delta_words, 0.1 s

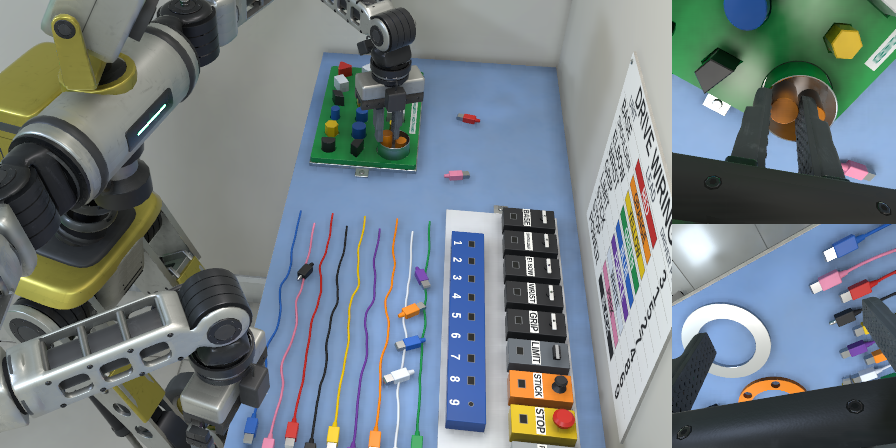R -120 818 522, 0 100 0, 36 0 93, 110. L 91 892 1177, 0 100 0, 97 0 25, 19. Base. Camera 1800, 0 69 72, 100 0 0

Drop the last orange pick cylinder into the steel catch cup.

R right 0 L right 0 open 10 B500500500
